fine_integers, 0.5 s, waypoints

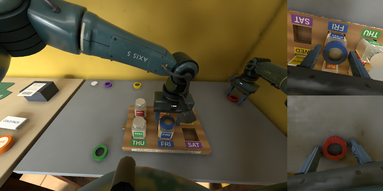R 508 -608 15, -1 1 -100, 100 10 -1, 70. L 329 -128 119, 0 0 -100, 21 98 0, 65. Base. Head -8 41. Camera 113 -11 444, 75 -10 -66, -13 -99 0
50817,-60759,1475,-21050,-23187,4,6972,32880,-12771,11878,-3393,-31197,27,6460,0,0,0,-1341,7172

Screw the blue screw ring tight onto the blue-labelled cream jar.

50809,-60761,1465,-21048,-23187,4,6971,32845,-12800,11870,7199,-30552,102,2569,-18,9,-1,-1338,7172
